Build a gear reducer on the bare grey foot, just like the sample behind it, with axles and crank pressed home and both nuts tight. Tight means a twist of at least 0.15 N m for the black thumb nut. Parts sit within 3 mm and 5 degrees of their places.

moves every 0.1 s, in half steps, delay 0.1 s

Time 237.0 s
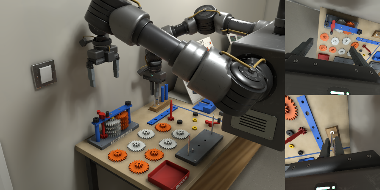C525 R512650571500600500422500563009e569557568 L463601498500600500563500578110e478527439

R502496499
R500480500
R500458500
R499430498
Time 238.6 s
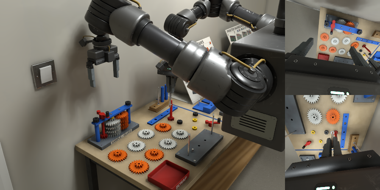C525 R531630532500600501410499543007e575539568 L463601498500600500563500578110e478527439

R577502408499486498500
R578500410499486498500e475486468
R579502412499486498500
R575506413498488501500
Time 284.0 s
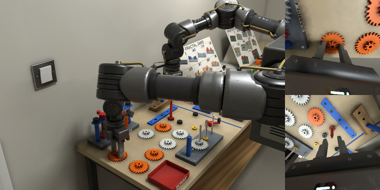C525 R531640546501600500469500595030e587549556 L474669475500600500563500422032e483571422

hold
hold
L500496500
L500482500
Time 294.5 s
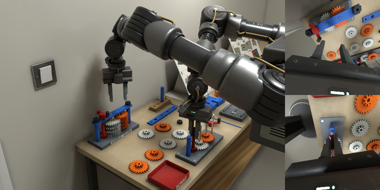C525 R547650476500600499412500548011e567552527 L474623503500600500597500525045e501541447

R501504502
R501508502
hold
hold
hold
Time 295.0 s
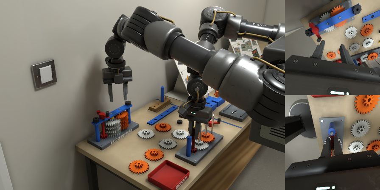C525 R547651476500600499412500548011e567553527 L474623503500600500597500525045e501541447

R500502500502500499514
R500502500502500499512
R500500500
hold
R500490500
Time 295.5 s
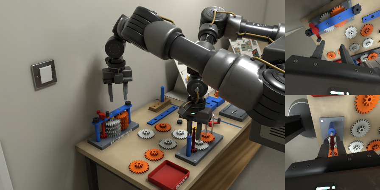C525 R547651477500600500412500548023e567553526 L474623503500600500597500525045e501541447

R502474499
R500452500
R500434500500502500500
R497430503500506500505
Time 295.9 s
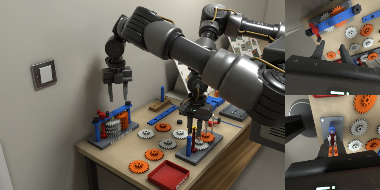C525 R547646477500600500412500548023e568549527 L474623503500600500597500525045e501541447

R490446508500516500500
R476466518500528500504
R465488528499544498500
R457504535499556498505
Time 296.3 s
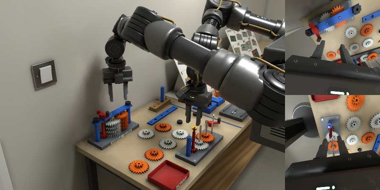C525 R545635478500600500418500557029e571542528 L474623503500600500597500525045e501541447

R452522539500564500500
R450542539500564500506
R450564539500564500500
R453578538501560502504
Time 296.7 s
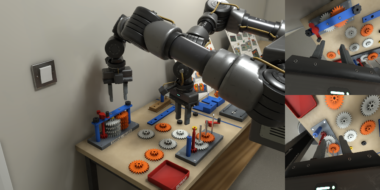C525 R535639486501600499448501586040e570547530 L474623503500600500597500525045e501541447

R457584535503556501500
R463576529501548502500
R473560519501536502500
R483538514501522502500
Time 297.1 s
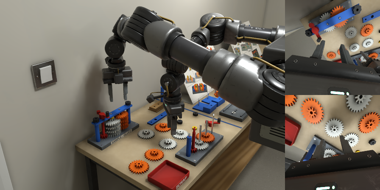C525 R527655492501600500485501599044e568561530 L474623503500600500597500525045e501541447

R491518505
R498506501500504500505
hold
R500500500
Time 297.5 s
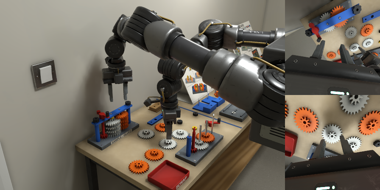C525 R524660494500600500495500600045e567565529 L474623503500600500597500525045e501541447

R500500500501498502497
hold
hold
hold
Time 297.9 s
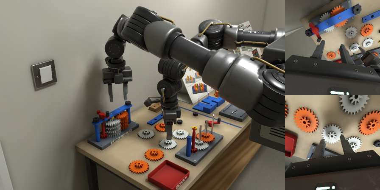C525 R524660494500600500495500600046e567565529 L474623503500600500597500525045e501541447

hold
R499514498e496504495
R499530498e496516493 L500500500500502500500
R499542498e492524490
R500540500e496526493 L500500500
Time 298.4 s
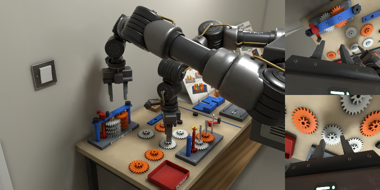C525 R524664494500600500495500600046e567566528 L474624503500600500597500524045e501541447

R498526501e496520495
R500514500500500500460
R500504500500500500460
R500498500500500500460
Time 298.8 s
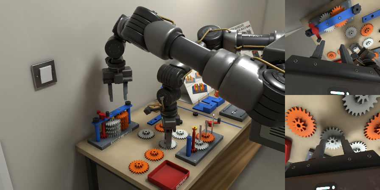C525 R524669494500600500495500600046e567571527 L474623503500600500597500524045e501541447

R500498500500500500460 L500500500
R500500500500500500469
hold
R502496499
R502480499
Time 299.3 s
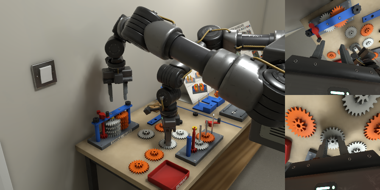C525 R524668494500600500495500600030e566571527 L474623503500600500597500524045e502541447

R500460500
R500434500
R500412500
R502396499
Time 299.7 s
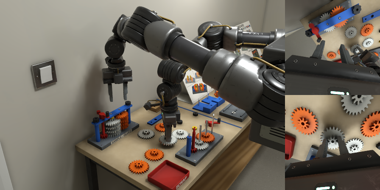C525 R524661494500600500495500600030e567566529 L474623503500600500597500524045e502541447

R502392499
R510398497500492500500e515408499
R522414495499480498500e518410498
R539444490499464498500
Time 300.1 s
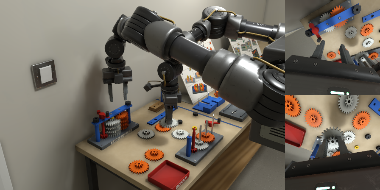C525 R524641494499600500493500600030e569550530 L474623503500600500597500524045e502541447

R555472487499452498500
R565494485500440500500
R570502484500434500500
R574508480500430500500
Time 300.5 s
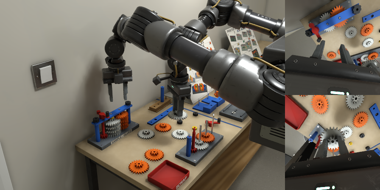C525 R534633491500600500463500593030e573540533 L474623503500600500597500524045e502541447

R575508480499430498500
R569508480499436498500
R558508485499446498500
R541514489500462500500
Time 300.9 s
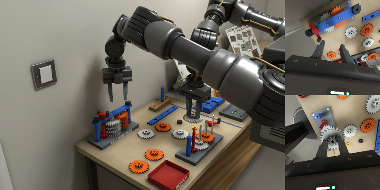C525 R549635488500600500424500565030e576538536 L474623503500600500597500524045e502541447

R525518494500476500500
R513516496500488500500
R504508499
hold
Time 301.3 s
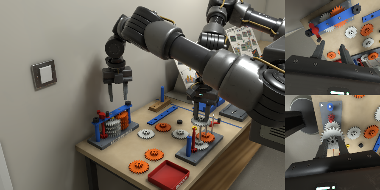C525 R555638486500600500413500549030e576539536 L474623503500600500597500524045e502541447

hold
hold
R501508497
R501516497
R499520498
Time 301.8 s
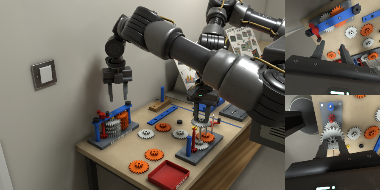C525 R555639486500600500413500549030e575540536 L474623503500600500597500524045e502541447

R497516499
R500510500
hold
hold
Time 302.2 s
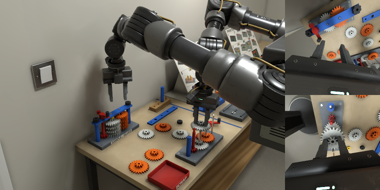C525 R555642486500600500413500549030e574543536 L474623503500600500597500524045e502541447

hold
R500518500e494508496
R500538500
R500558500
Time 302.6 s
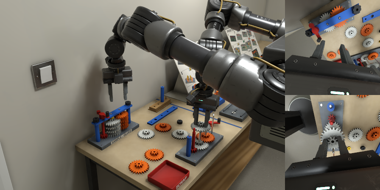C525 R555644486500600500413500549030e574543536 L474623503500600500597500524045e502541447

R500566500
R500558500500498500500
R500542500
R500528500500500500500
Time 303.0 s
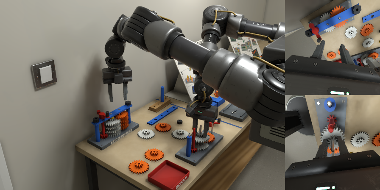C525 R555656486500600500412500548030e571553535 L474623503500600500597500524045e501541447

R502522499
R502514499
hold
hold
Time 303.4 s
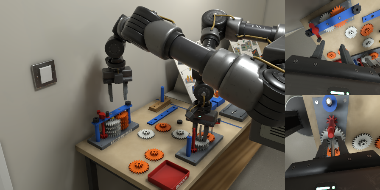C525 R555660486500600500413500549030e570557535 L474623503500600500597500524045e501541447

R500500500
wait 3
R500500500500500500514
R500500500500500500511
hold
hold
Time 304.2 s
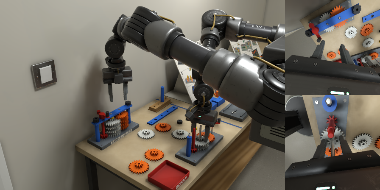C525 R555660486500600500413500549044e571557535 L474623503500600500597500524045e501541447

R500498500
R502486499
R500468500
R500440500
